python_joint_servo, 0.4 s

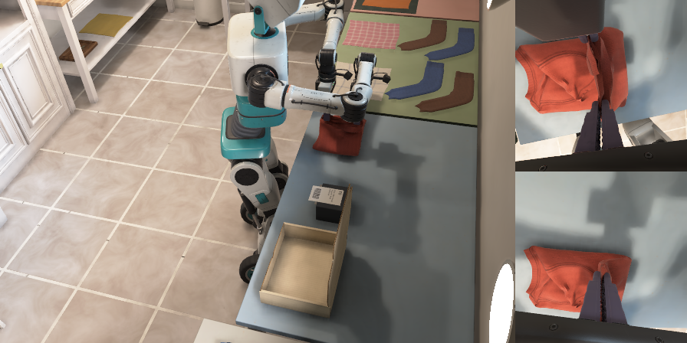R joints 84 18 -90 94 -93 96 94, 417 -62 122, -9 -12 -99, -30 -94 14, 4. L joints 90 16 -99 120 -96 74 -93, 300 -25 122, 0 -15 -99, -30 -94 15, 4. Torso joints 377. Base. Camera 91 -1706 1452, -4 72 -69, 100 -1 -7
right.servo_j([1.463, 0.311, -1.576, 1.640, -1.619, 1.679, 1.645])
right.gripper.move(0.004)
left.servo_j([1.577, 0.277, -1.728, 2.092, -1.683, 1.284, -1.622])
left.gripper.move(0.004)
torso.move(0.377)
base.move(0.000, 0.000, 0.000)

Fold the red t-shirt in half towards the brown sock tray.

right.servo_j([1.450, 0.151, -1.612, 1.452, -1.630, 1.703, 1.623])
right.gripper.move(0.001)
left.servo_j([1.532, 0.435, -1.754, 2.141, -1.721, 1.211, -1.731])
left.gripper.move(0.002)
